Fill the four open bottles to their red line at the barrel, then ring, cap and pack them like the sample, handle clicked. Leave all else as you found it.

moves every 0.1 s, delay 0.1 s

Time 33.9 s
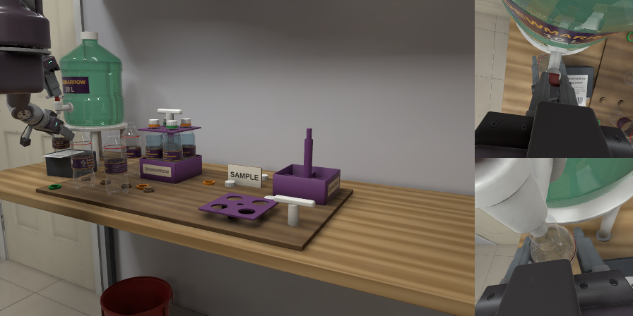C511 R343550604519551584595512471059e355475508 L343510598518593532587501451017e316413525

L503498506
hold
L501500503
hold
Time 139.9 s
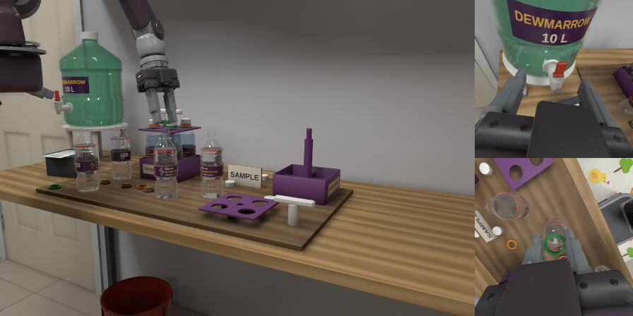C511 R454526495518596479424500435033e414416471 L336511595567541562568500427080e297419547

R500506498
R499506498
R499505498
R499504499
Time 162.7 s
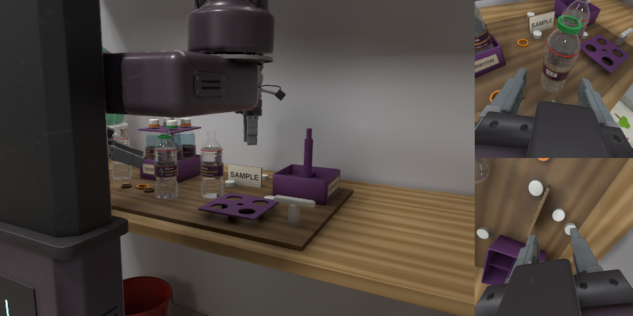C511 R509548535499600499472500596049e503448476 L439549495588542523525501403080e370461496

R501518501501463500500
R501515501501469500500
R501511500501477500500
R501506498501487500500
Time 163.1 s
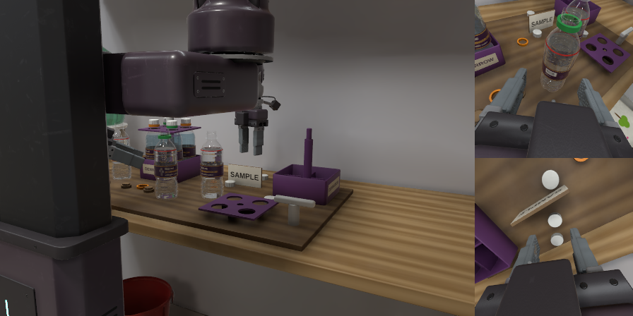C511 R510555536499600500428500570049e503455478 L439549495588542523525500403080e370461496

hold
hold
R499515497500500499500
R499531497
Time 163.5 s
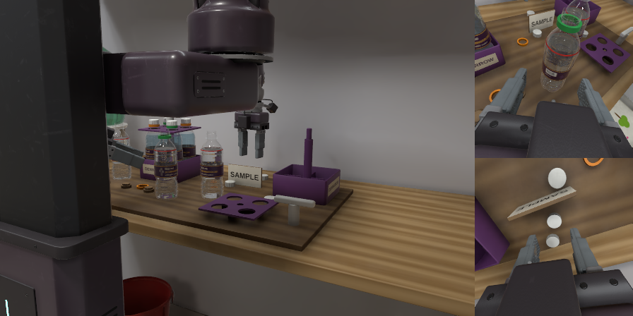C511 R510557537500600500423499564049e503458478 L439549495588542523525501403080e370461496

R500533497
R500527497
R500522495 L499501497
R500517495
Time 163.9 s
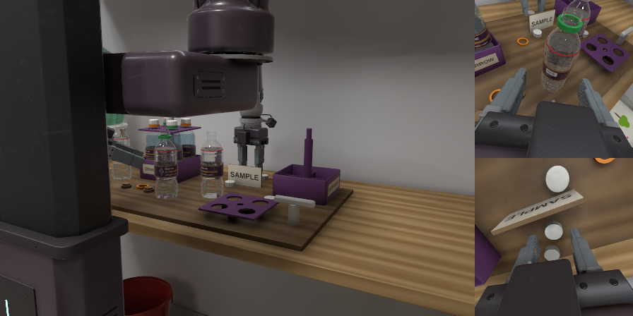C511 R510571537500600499423501564049e503470479 L439549495588542523525500403080e370461496

R500510495e502528501
R500505495
hold
hold
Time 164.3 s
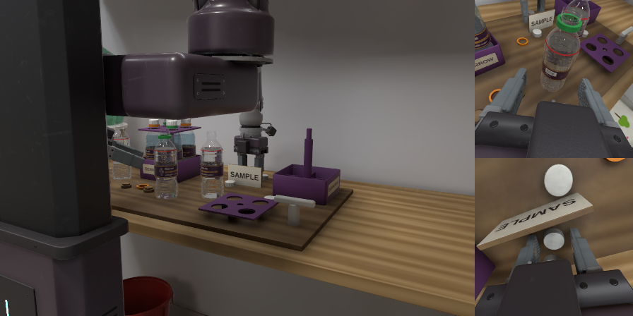C511 R510575537500600500423500564049e503473479 L439549495588542523525500403080e370461496

R499499496500501500476
hold
R500499495
hold
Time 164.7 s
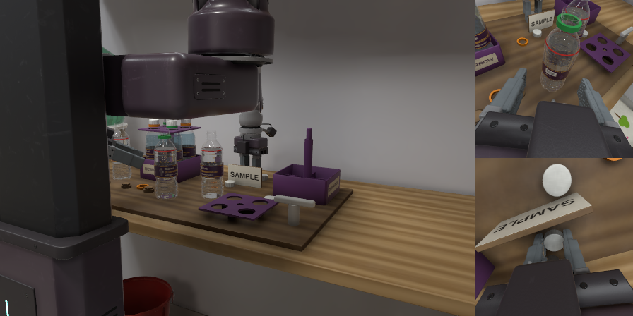C511 R510575537500600499424500565030e503474479 L439549495588542523525500403080e370461496

hold
R500499495501500500493
hold
R500498495500500500504
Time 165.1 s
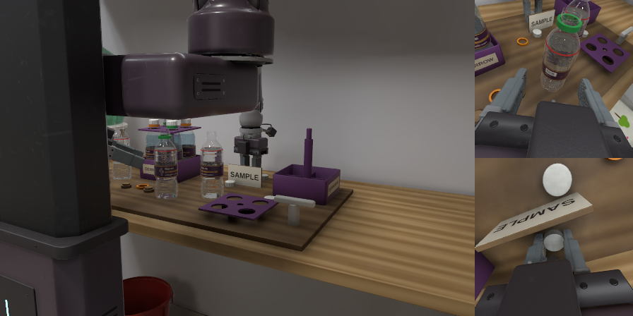C511 R510575537500600500424500565030e503474479 L439549495588542523525500403080e370461496

hold
hold
R499499494
hold
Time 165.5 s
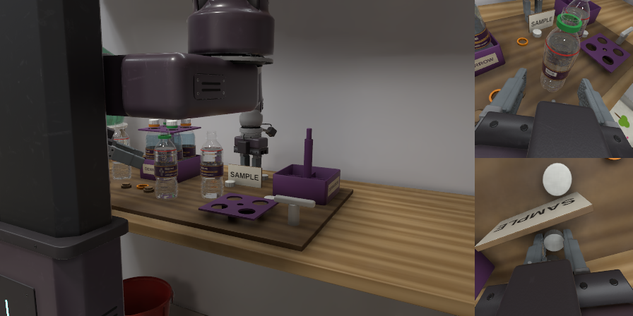C511 R510575537500600500424500565030e503474479 L439549495588542523525500403080e370461496

hold
hold
hold
hold
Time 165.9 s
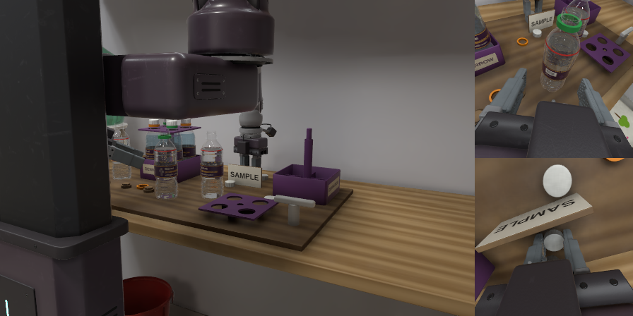C511 R510575537500600500424500565030e503474479 L439549495588542523525500403080e370461496

R501499495
hold
hold
hold
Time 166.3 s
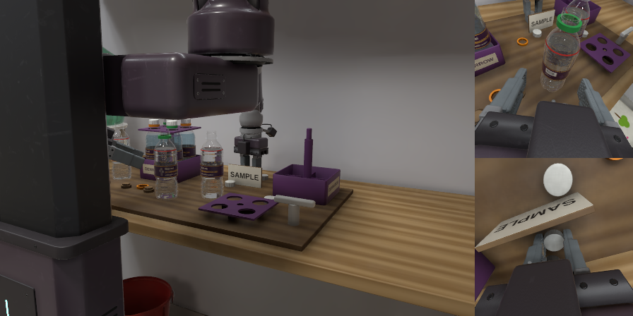C511 R510575537500600500424500564030e503474479 L439549495588542523525500403080e370461496

R498484495500499499500
R496468495501497499500
R493454494500493500500
R490447492499489500500
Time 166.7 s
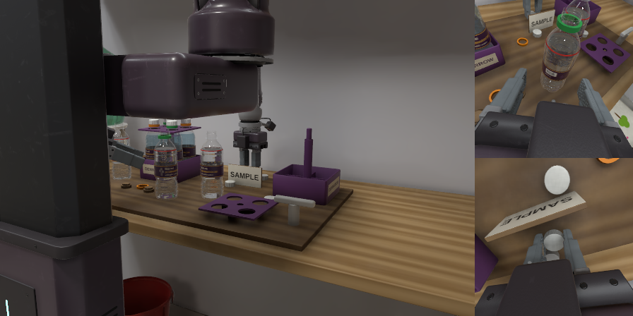C511 R509566537501600501421500562030e502461479 L439549495588542523525500403080e370461496

R487442491499487500500
R484441490499487500500
R480443488499486500500
R475446484499485500500
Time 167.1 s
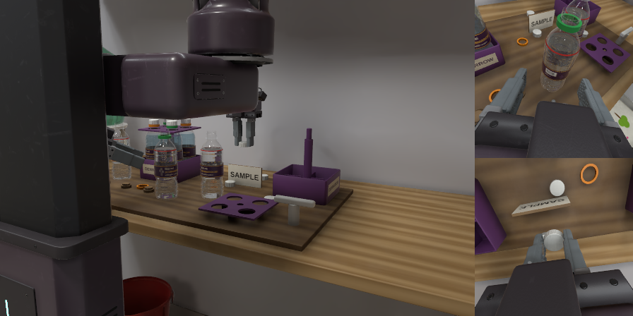C511 R503541534501600501411501546030e498438473 L439549495588542523525500403080e370461496

R467454478499484501500
R460462474499483501500
R455477469499484500500
R451490465499486500500
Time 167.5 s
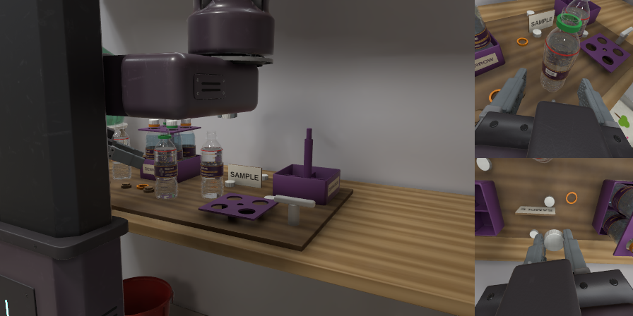C511 R488523525501600502403500523030e489422464 L439549495588542523525500403080e370461496

R449498463499486500500
R450503462499486501500
R452507461499487501500
R455509461499488501500
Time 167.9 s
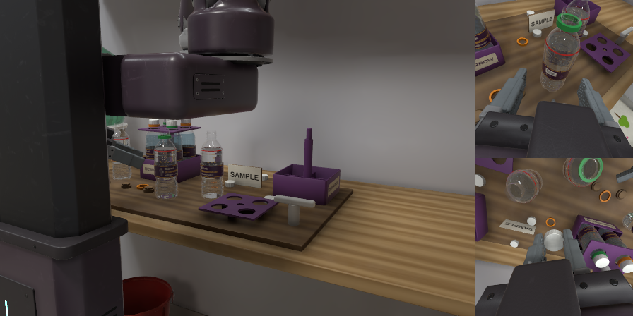C511 R466522510501600501400501502030e477416456 L439549495588542523525500403080e370461496

R464509467499490500500
R474509474500492500500
R486506485
R496502493
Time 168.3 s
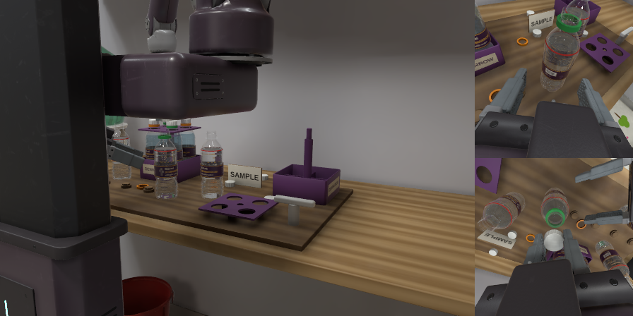C511 R452526498501600501401501488030e470416452 L439549495588542523525500403080e370461496

R500501497
hold
hold
hold
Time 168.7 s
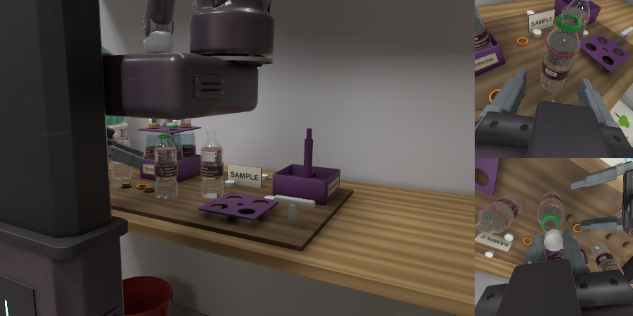C511 R452526498501600501401501488030e470416452 L439549495588542523525500403080e370461496

R502506495499500501507e503505513 L513506499
R505512492e503507514 L528511501499501500497
R505512494e503510512 L531512502
R503509496e502510510 L528511503500500501497
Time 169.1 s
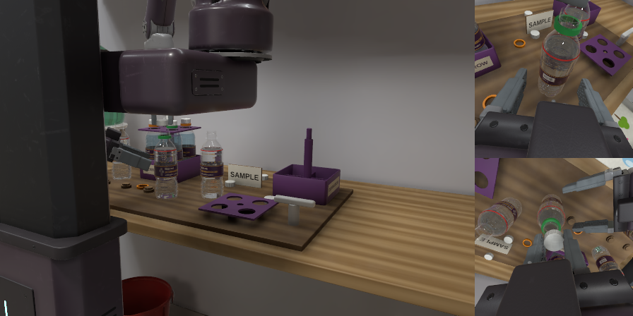C511 R453529496500600500401500488030e470417453 L447552496588542521523499403077e383465504

R500506497e503508510 L525510502
R499506497e502509511 L521509502501499500497
R500506498 L512506501
R500506499 L504503499500499500497
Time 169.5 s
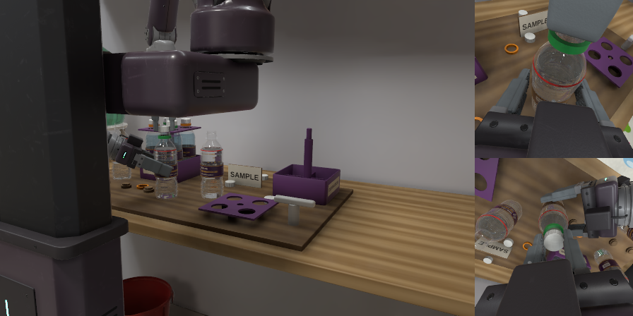C511 R453532496500600500401500488030e470418454 L458556498588542521524500403071e399469509

L500502499
L499501499500500500497
hold
L499501498501500501497
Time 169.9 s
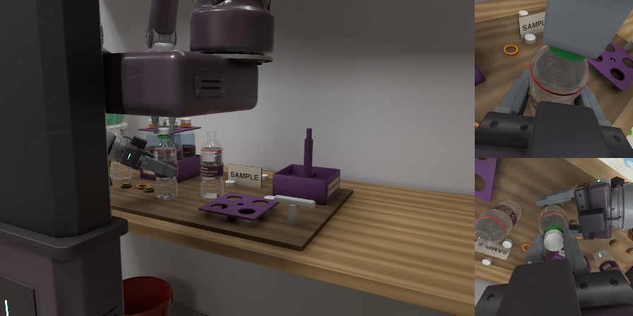C511 R453533496500600500401500488030e470419455 L458556498588542522524499403065e400469509

hold
L499500496500500500497
hold
R500501498500503500492 L499500496500501500497
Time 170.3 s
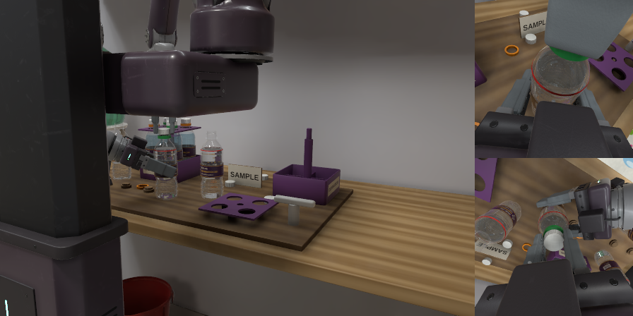C511 R453533496500600500401499488030e470419455 L458556498588542522525500403062e400469509

R501501498500522500500 L499500496500501500497
R501501498500543500500 L499501497500500500497
R501501498500552499504
R500501498500553499500 L499500497500500500497
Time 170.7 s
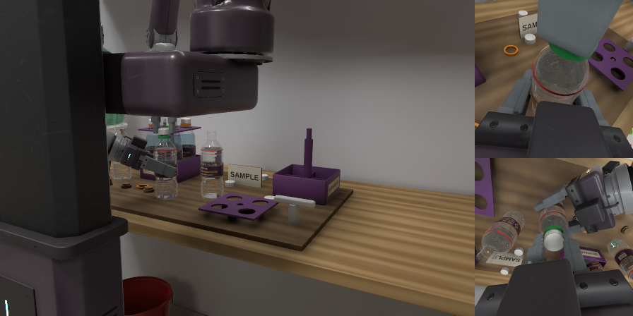C511 R453533496499600500405499532030e470419455 L458556498588542522524500403061e400469509

R500501498500553500500
R501501498500554500500
R501502497500554500500 L499501497500500500497
R500502497500553500500
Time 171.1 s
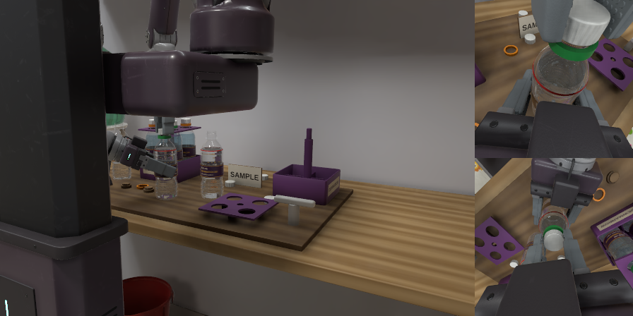C511 R453533496500600500458499591030e470418454 L458556498588542522524500403060e400469509

R500501497499554500500
R500501498499554500500
R500501498500554500500
R499501497500553501500
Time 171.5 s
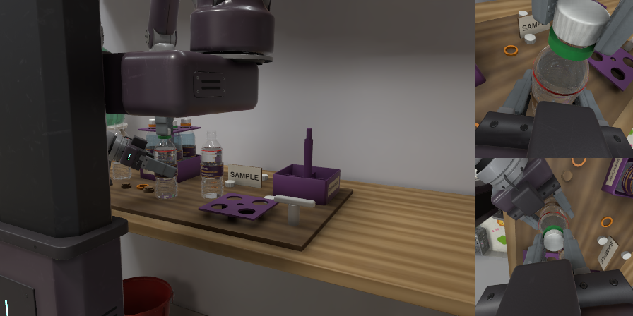C511 R453533496500600500538500593030e470419454 L458556498588542522524500403060e400469509

R499501497500553501500
R499501498500553501500
R499501498500554501500
R499501498500554501500
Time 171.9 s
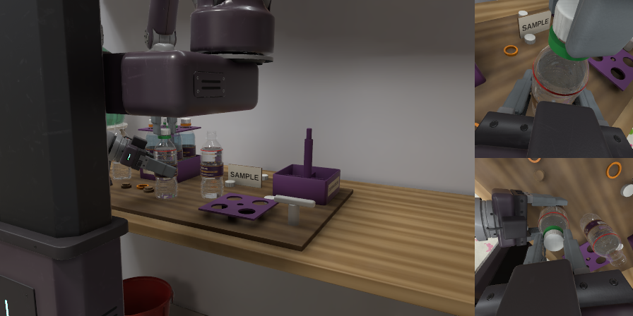C511 R453533495501600500593499536030e469419454 L458556498588542522524500403060e400469509

R499501498500554501500
R499501498500553501500
R498501498501553501500
R498501499501554501500
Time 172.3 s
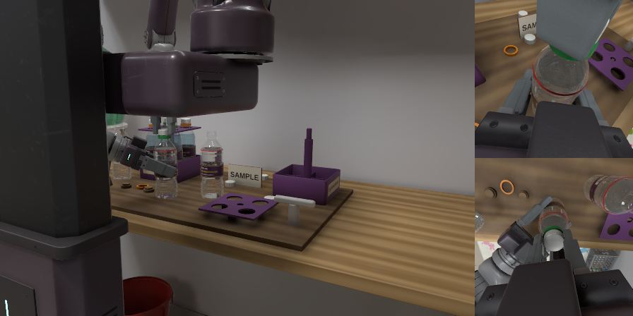C511 R453533495501600499590499457030e469419455 L458556498588542522524500403060e400469509

R499502499501554501500
R499502499501553501500
R499502499501553501500
R499502500501554501500
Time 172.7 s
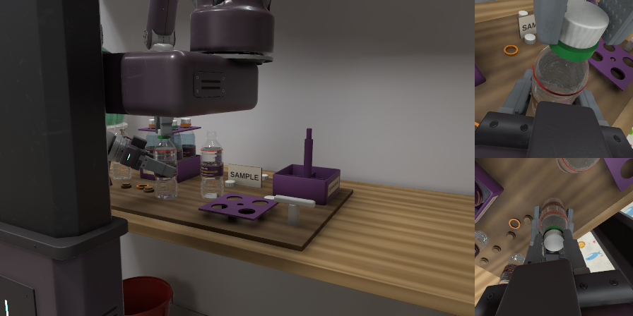C511 R453533495501600499530499405030e469419455 L458556498588542522524500403060e399469509

R500502500501553501500
R500502500501553500500
R500502499501553500500
R500502499502550500500
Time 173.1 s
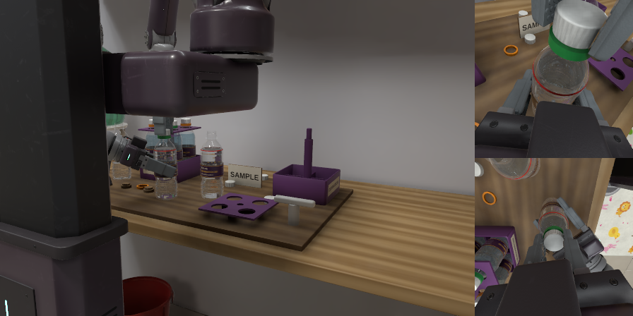C511 R453533496500600499451499413030e469419455 L458556498588542522524500403060e400469509

R500501499501531500500
R500501499501511500500
hold
hold
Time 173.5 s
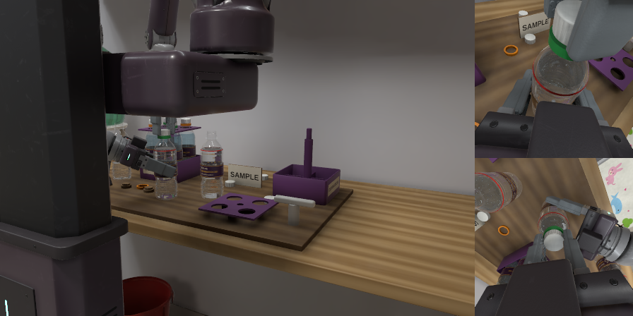C511 R453533496500600499422499438030e470419455 L458556498588542522524500403060e400469509

R500501499501499500510
R500501499501499500508
hold
hold
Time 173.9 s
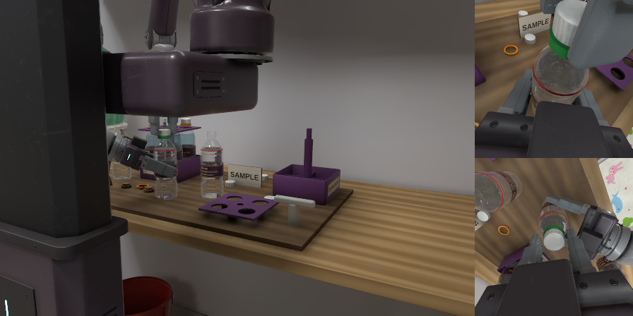C511 R453533496499600500422499437040e470419455 L458556498588542522524500403060e400469509

R500501498500497500500 L499500498500500500497
R500500498500482500500
R500499498500465500500
R500499497501458500500
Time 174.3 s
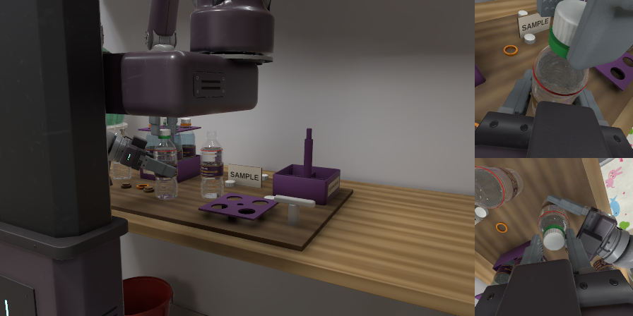C511 R453533496499600500435499424038e470419455 L458556498588542522524500403060e400469509

R500500497501456500500
R500501498500456499500
R500501498500457499500
R500501497500458500500
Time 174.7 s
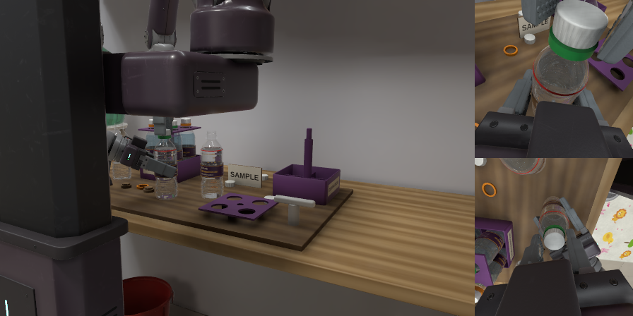C511 R453533496500600500497500400038e469419455 L458556498588542522524500403060e400469509

R501500497500461500500
R501500498500475500500
R500501498500491500486
R500501498500499500500
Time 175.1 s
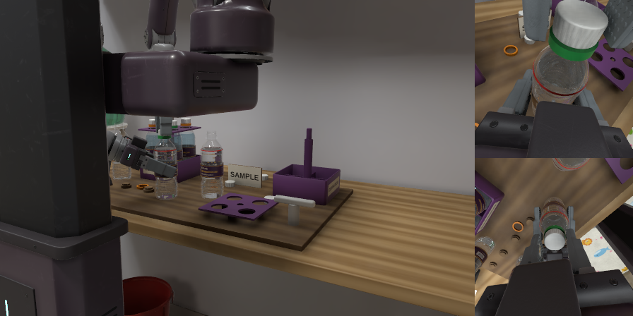C511 R453533496500600500542500409038e469419455 L458556498588542522524500403060e400469509

hold
hold
R500500498500503500500
R500500499500516500491
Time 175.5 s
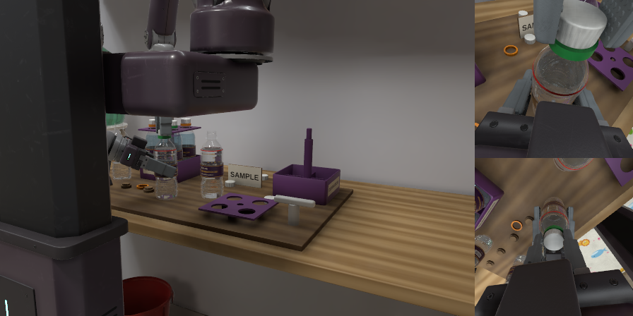C511 R453533495500600500542500409030e469419455 L458556498588542522524500403060e400469509

R500501499501530500500
R500501499501537500500
R500500498501537500500
R500500499501530500500
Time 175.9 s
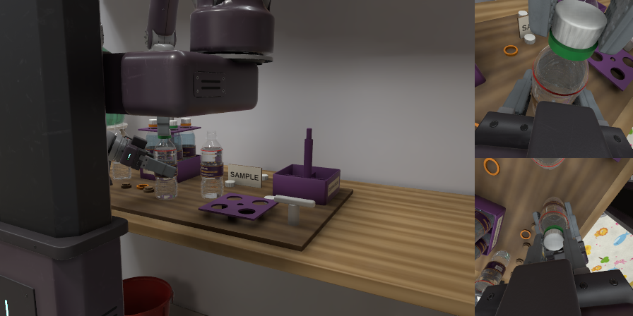C511 R453533496500600499499499400029e469419455 L458556498588542522524500403060e400469509

R500500499500523500500
R500500499501519500500
R500500499501515501500
R499501498501509501500
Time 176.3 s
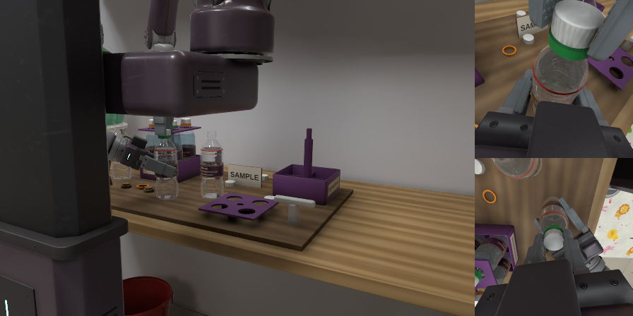C511 R453533496501600500467500406029e469419455 L458556498588542521523500403060e399469509

L499501498500499500497
hold
L500501499
L500501499500499500497
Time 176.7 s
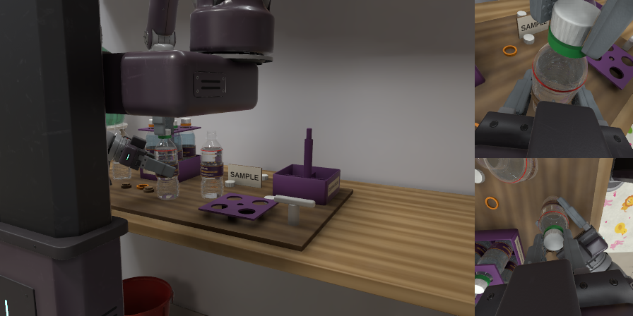C511 R453533496501600500463500407029e469419455 L458556498588542521523500403059e399469509

hold
hold
L500500498500500500500
hold
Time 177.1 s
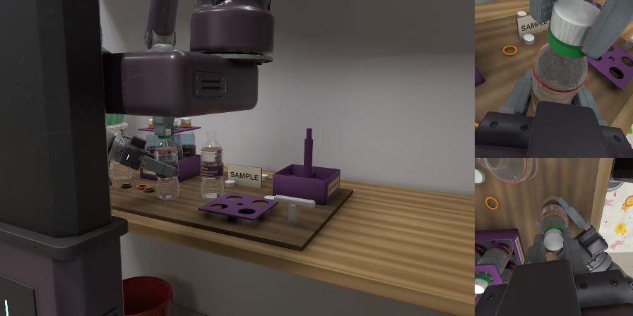C511 R453533496501600500462500407029e469419455 L458556498588542521523500403059e399469509

hold
L500500498500499500497
L500500498500499500521
L499501499500499501500
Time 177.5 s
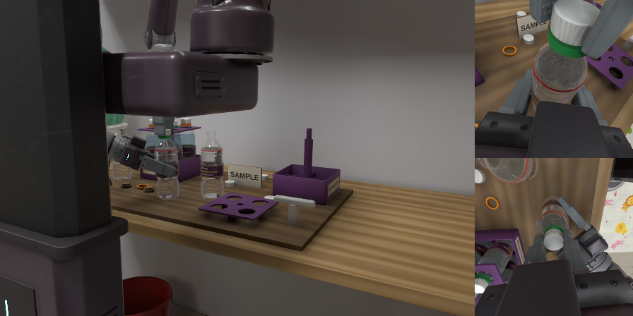C511 R453533496501600500462501407029e469419455 L458556498589542521523500403059e399469509

hold
hold
L499501498500499500500
hold
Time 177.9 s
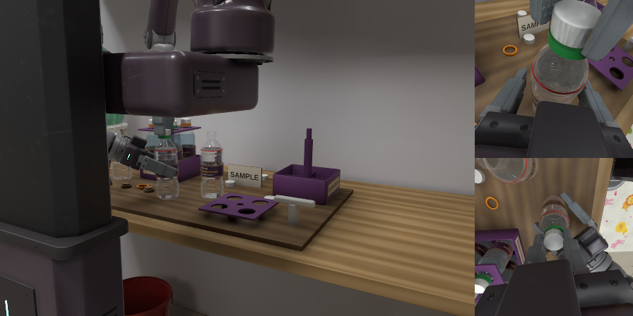C511 R453533496500600501462501408029e469419455 L458556498588542521524500403080e400469509

L492499497
R500500498 L477494493
R499497498 L465490489
R499488497 L461489487
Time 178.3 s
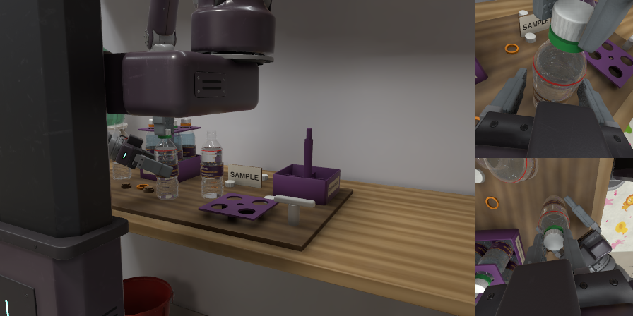C511 R453533496500600500462500407029e469419454 L452554496588542522524500403080e385466504

R501479500500502500500 L467491489
R505476505500507500500 L483496493
R512478513500513500500
R522479523500521500500
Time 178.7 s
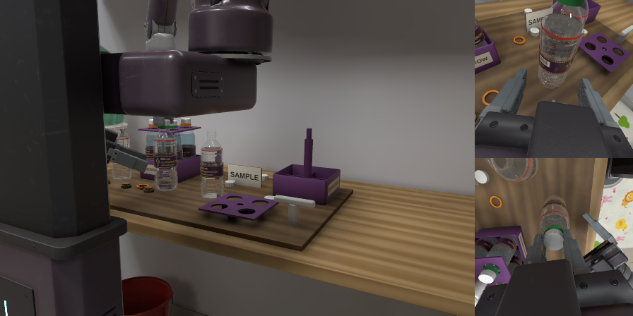C511 R454525498499600500455500411029e473414452 L441551493588543522525500403080e372463497

R532479529500524499500
R541482527500521499500
R548486524500516499500
R553489521500511499500
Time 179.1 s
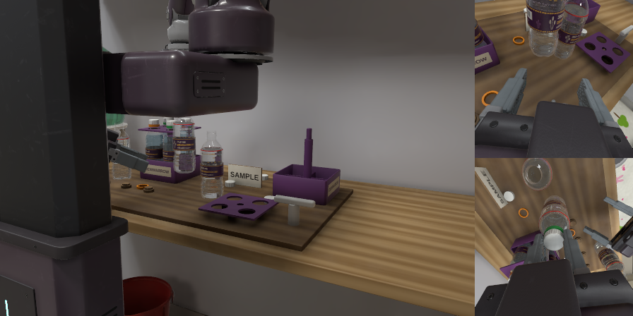C511 R469517510499600499429499429029e483413456 L441551494588543522524500403080e372463497

R555493518501508499500
R556494516501505500500
R557495513500504499500
R557495509500503499500
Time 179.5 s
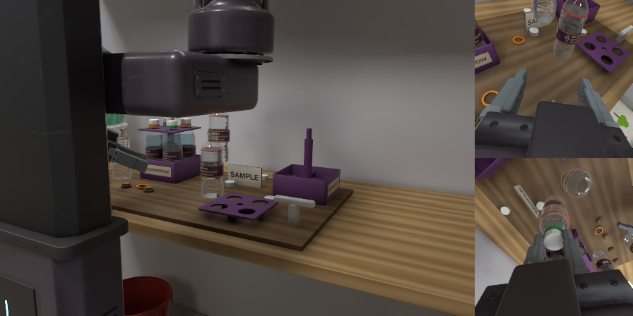C511 R493513519499600499422498438029e495414459 L441551493588543522524500403080e372463497

R557495505501502499500
R558495501501502499500
R559494498
R559495495
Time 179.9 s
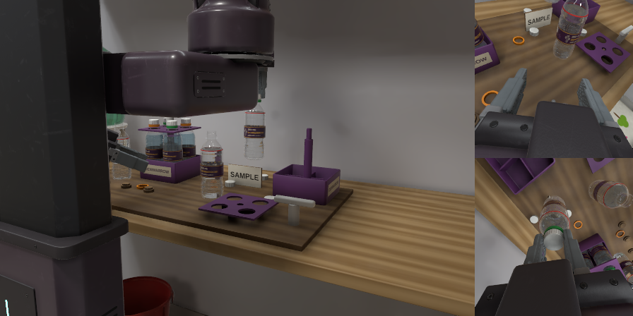C511 R518511521499600500420499441029e508416460 L441551493588543522524500403080e372463497

R554496493
R544497492500501499500
R535498491
R531499489
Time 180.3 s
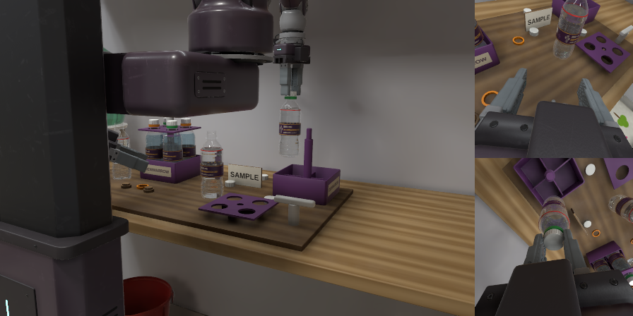C511 R540510519499600499419499442029e518416459 L442551493588543522524500403080e372463497

R535500485500502500500
R541502479500505500500
R533506473500508500500
R515509472500510499500
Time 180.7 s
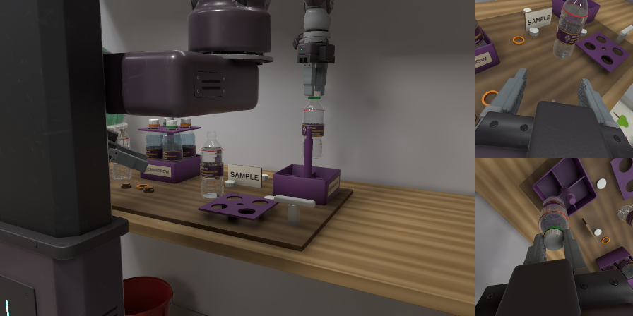C511 R556511513499600500416499446029e526415456 L441551493588543522524500403080e372463497

R502507479500507499500
R498502490499503500500
hold
R500500499500500500500
